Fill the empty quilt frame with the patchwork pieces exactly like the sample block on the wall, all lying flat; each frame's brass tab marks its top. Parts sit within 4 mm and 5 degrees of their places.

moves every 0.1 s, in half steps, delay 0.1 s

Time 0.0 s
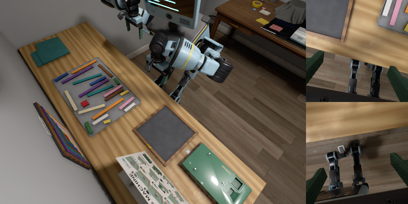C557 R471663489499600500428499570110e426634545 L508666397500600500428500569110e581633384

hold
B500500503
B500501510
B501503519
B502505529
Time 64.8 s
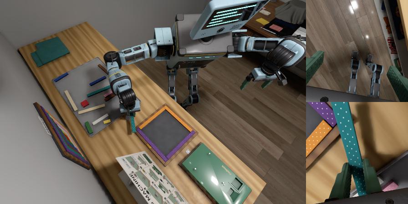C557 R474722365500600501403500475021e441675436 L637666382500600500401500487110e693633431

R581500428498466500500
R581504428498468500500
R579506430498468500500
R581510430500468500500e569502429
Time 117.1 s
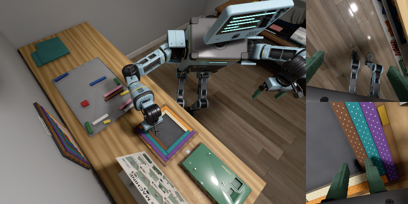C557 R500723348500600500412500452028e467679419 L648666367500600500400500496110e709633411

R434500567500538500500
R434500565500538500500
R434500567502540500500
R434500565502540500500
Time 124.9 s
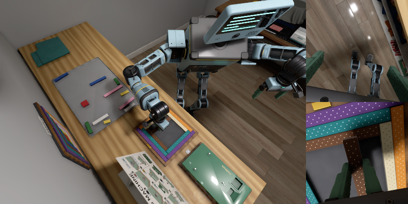C557 R515722346500600500431500572021e475680410 L648666367500600500400500496110e709633411

R571516449
R555518460
R534516474
R519514487
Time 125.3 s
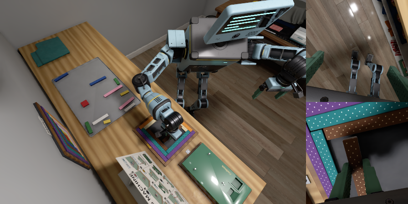C557 R530726334500600500431500572021e488682398 L648666367500600500400500496110e709633411

R508508493
hold
hold
hold
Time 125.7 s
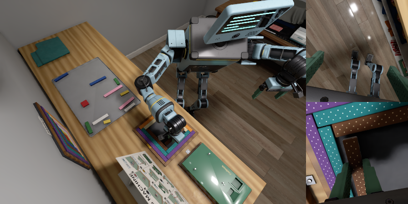C557 R533727332501600500431501572021e491683396 L648666367500600500400500496110e709633411

R498506500500498502500
R498516498
R500524498
R500526500
R500516500
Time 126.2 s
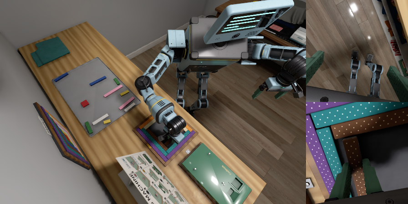C557 R533730332500600500430500572021e492684396 L648666367500600500400500496110e709633411

hold
R500500500
hold
R500500500500500500510
R500500500500500500507
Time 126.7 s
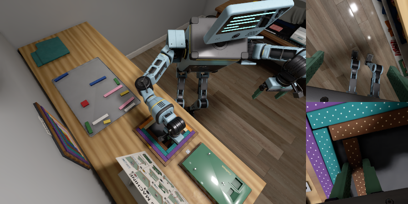C557 R533732332500600500430500572024e491685396 L648666367500600500400500496110e709633411

hold
hold
R502498504498500498500
R519492519489500489500e469498520
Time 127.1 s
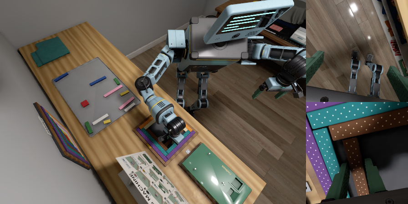C557 R533732332500600499430501572028e491685396 L648666367500600500400500496110e709633411

R534486530479502479500
R533488518479502479500
R526494494485500485500
R517500485493500490500
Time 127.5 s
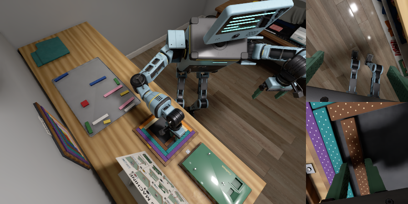C557 R539730335513598485432519571028e484686402 L648666367500600500400500496110e709633411

R511502487498500496500
R506500494
hold
hold
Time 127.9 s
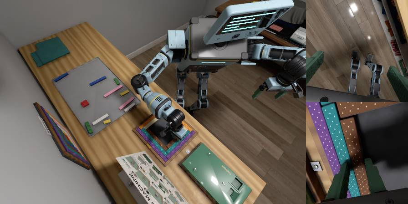C557 R541730334514598484432521571028e485687401 L648666367500600500400500496110e709633411

R500500500
R498498502
R493490509509500507500
R483480517517500515500
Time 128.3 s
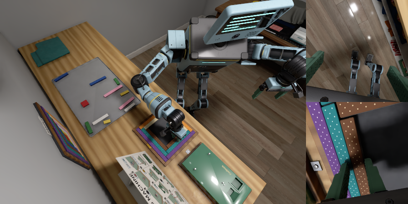C557 R540730334512598487432518571028e485686400 L648666367500600500400500496110e709633411

R476474524519500517500
R462476531517500515500
R449480544511500511500
R435484553506500506500
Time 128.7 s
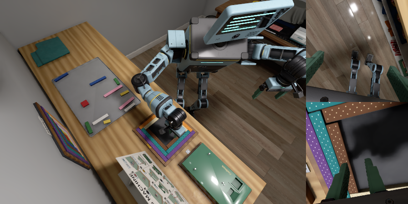C557 R534725340503600498431503572028e486683399 L649666367500600500400500496110e709633411

R426490559
R420496564e433486569
R418498564
R418498564500502500500
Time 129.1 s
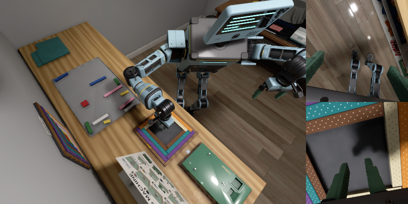C557 R516723355501600499431501572028e470680416 L648666367500600500400500496110e709633411

R418500566
R418500566
R416500566
R418500566
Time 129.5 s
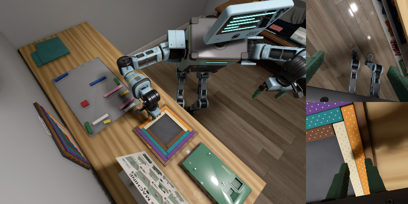C557 R500723368501600499432501573028e461678430 L648666367500600500400500496110e709633411

R418498564
R418500564
R418500564500502502500
R418500566
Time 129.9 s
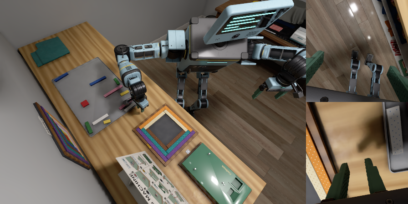C557 R483723382501600499432501573028e455673450 L648666367500600500400500496110e709633411

R418500566
R416500566e502476582
R416500566e505484580
R418500566e509484576
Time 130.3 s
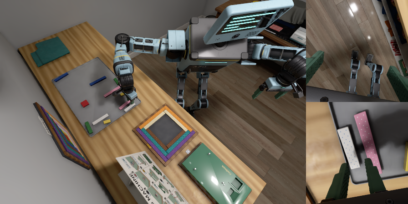C557 R466723396501600499432501573028e454667470 L648666367500600500400500496110e709633411

R418502566
R416504566
R418508566
R420510564500502502500
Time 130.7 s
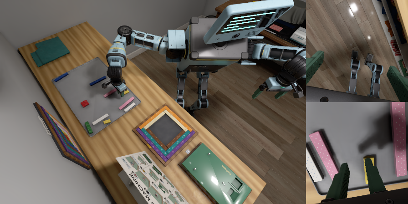C557 R448724410501600499432501573028e456663485 L648666367500600500400500496110e709633411

R432514555
R447516544
R466516528e505504514
R481510515
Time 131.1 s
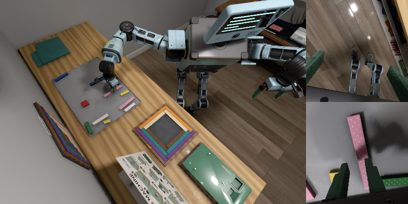C557 R435727421501600499433501574028e459661493 L648666367500600500400500496110e709633411

R492506507
hold
hold
hold
hold
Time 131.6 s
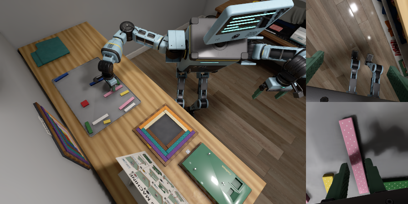C557 R433728423501600499433501574028e459662494 L648666367500600500400500496110e709633411

R502512500
R502524500
R500526500
R500522500
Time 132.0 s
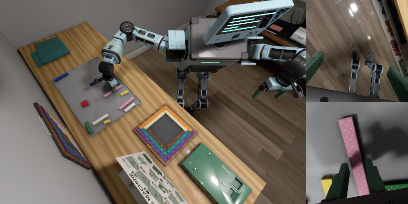C557 R434732423501600499433501574028e459662493 L648666367500600500400500496110e709633411

R500512500
hold
R500500500
hold
R500500500500500500487
hold
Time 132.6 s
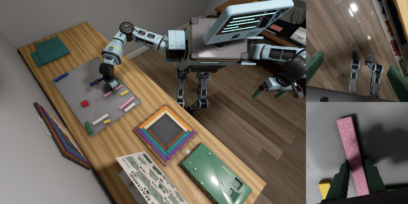C557 R434733423501600499433501574028e459662493 L648666367500600500400500496110e709633411

hold
hold
R500498500
R500482500500500500492
R502466498
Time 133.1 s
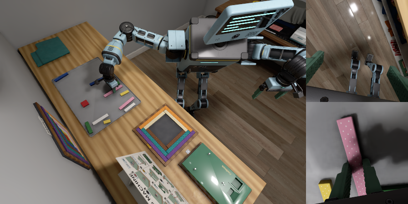C557 R434733423501600499433501574021e459662493 L648666367500600500400500496110e709633411

R515458491500494498500
R533460482500486498500
R552466468500476500500e495506488
R565476459502470500500e491510479
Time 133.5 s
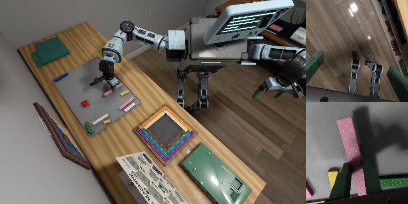C557 R438724420501600499428501569021e459661492 L648666367500600500400500496110e709633411

R577484451500464500500e488512465
R583492448500462500500
R587496446500462500500
R587500446500462500500
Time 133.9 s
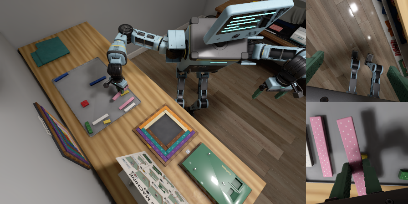C557 R455721409501600500412500548021e456663484 L648666367500600500400500496110e709633411

R587500448500460498500
R587500448500460498500
R589500448500462500500
R587502448500462500500
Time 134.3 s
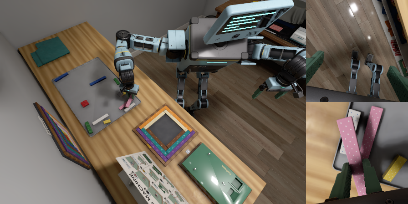C557 R473721398501600500402501520021e454667469 L648666367500600500400500496110e709633411

R585500448500462500500
R585500448500462498500
R587500448498462498500
R587500448498462500500
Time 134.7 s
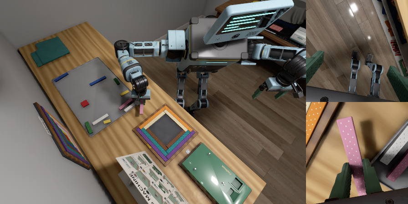C557 R489721388500600501400501495021e454671455 L648666367500600500400500496110e709633411

R587500448500462500500e527522400
R587502448500462500500
R585502448498462500500
R585506448498462500500
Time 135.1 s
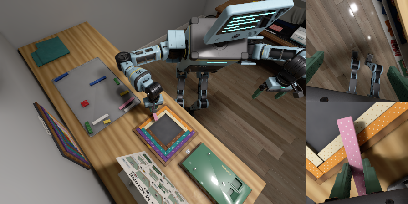C557 R507721377500600501406500467021e459677435 L648666367500600500400500496110e709633411

R587510448500460500500
R583514450500462500500
R571516457500468500500
R556518466498476500500e539506453
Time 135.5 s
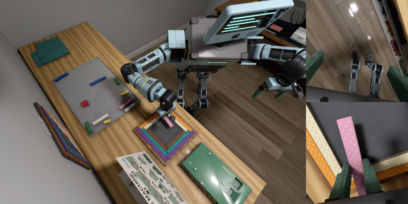C557 R525723365500600501419500441021e470682416 L648666367500600500400500496110e709633411

R537516479498484498500
R519512489500492498500
R506506496500496500500
hold
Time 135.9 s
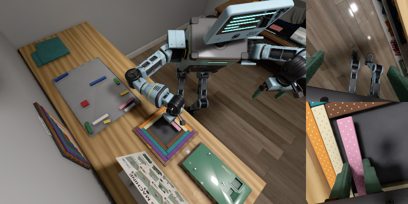C557 R534727360500600500428500431021e476683409 L648666367500600500400500496110e709633411

R500500500
hold
hold
R500508500
R502516500
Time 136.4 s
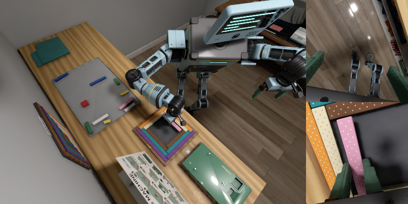C557 R534727360500600500428500431021e476683408 L648666367500600500400500496110e709633411

R502524500
R502526500500502500500
R500518500
hold
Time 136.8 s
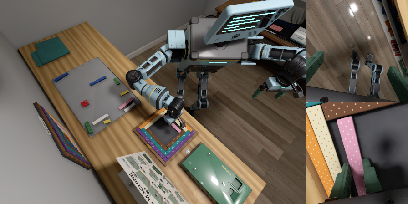C557 R535732360500600500427500431021e477685408 L648666367500600500400500496110e709633411

hold
R500500500500500500510
R500500500500500500507
hold
hold
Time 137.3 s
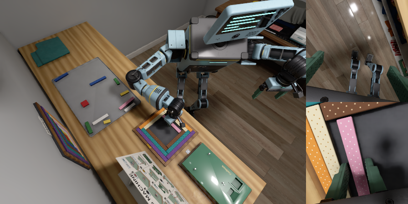C557 R534732360500600500427500431028e477685409 L648666367500600500400500496110e709633411

R500498500502500498500
R500494500513500489500
R500488500523498478500
R507492508521498479500
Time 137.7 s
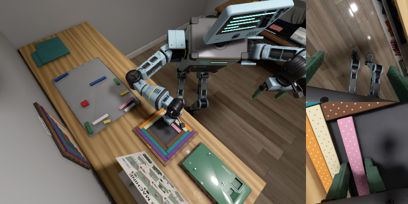C557 R535732360503600504427505431028e477685409 L648666367500600500400500496110e709633411

R515498515515500485500
R517500515
R513500511
hold
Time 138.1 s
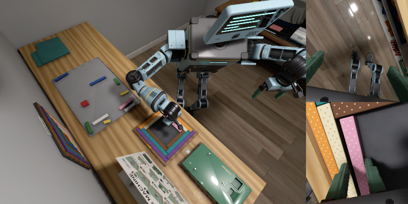C557 R537731362514598515429521432028e477686409 L648666367500600500400500496110e709633411

hold
hold
R491490493492500507500
R483478487485502515500
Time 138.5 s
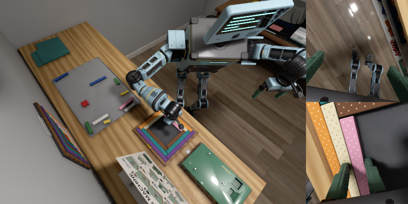C557 R537730362514598515429520432028e477686409 L648666367500600500400500496110e709633411

R475472492481506519500
R470474504485512517500
R459478515491522511500
R449484521494528506500
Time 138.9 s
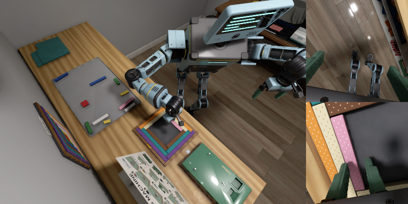C557 R533725362503600504425505434028e475683410 L648666367500600500400500496110e709633411

R440490526498532504500
R438494528500534500500
R436498530500536500500e460484559
R436500530500536500500e464480559
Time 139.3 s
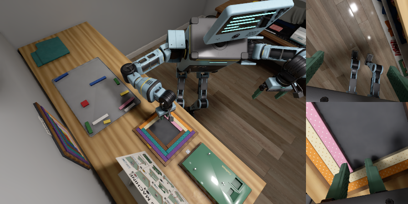C557 R519723368501600501410501456028e465680423 L648666367500600500400500496110e709633411

R436500530500536500500
R436500530500536500500
R436500530500536500500
R436500530502536500500
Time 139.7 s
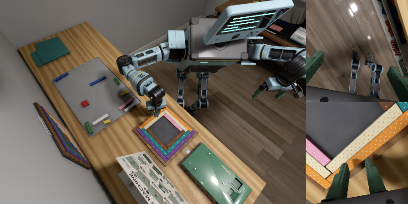C557 R507723374501600500402501479028e460677433 L648666367500600500400500496110e709633411

R438500530502536500500
R436500530500536500500
R436500530500536500500
R436500530500536500500
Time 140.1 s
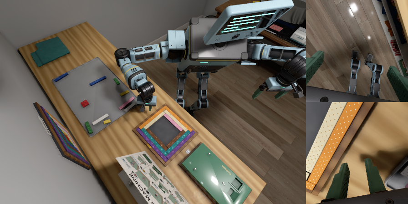C557 R494723380501600500400501506028e455675446 L648666367500600500400500496110e709633411

R436500530500536500500
R436500532500536500500
R436502530500536500500
R436504530500536502500
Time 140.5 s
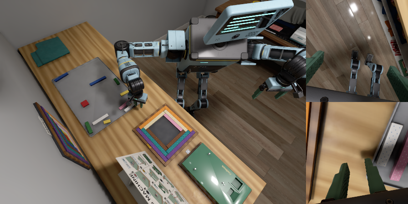C557 R479723388501600500406501535028e453670462 L648666367500600500400500496110e709633411

R436508530500536502500
R438512530502534500500
R446516526500530500500
R457516521500524500500
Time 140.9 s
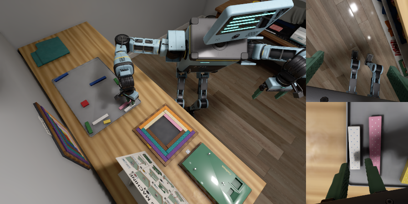C557 R467725394501600500417501556028e454667469 L648666367500600500400500496110e709633411

R473514514500516500500
R486510505500508500500
R494506502
hold
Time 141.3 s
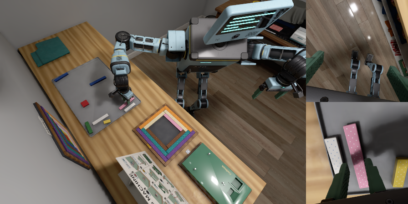C557 R460728397501600500425501567028e454665473 L648666367500600500400500496110e709633411

hold
hold
R500512500
R500524500
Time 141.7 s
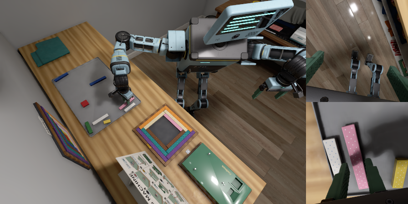C557 R460729397501600500425501566028e454665473 L648666367500600500400500496110e708633411

R500526502
R500522500
R500512500
hold
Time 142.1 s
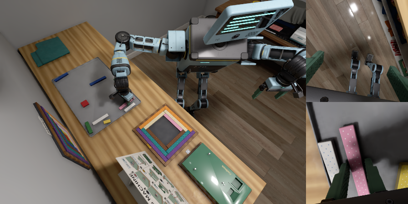C557 R460733397501600500425501566028e454666472 L648666367500600500400500496110e708633411

hold
hold
R500500500500500500487
hold
hold
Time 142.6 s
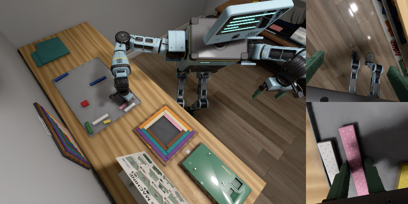C557 R460733397501600500425501566021e454666472 L648666367500600500400500496110e708633411

hold
R500490500
R500474500500500500492e500504500
R508462493e500506496
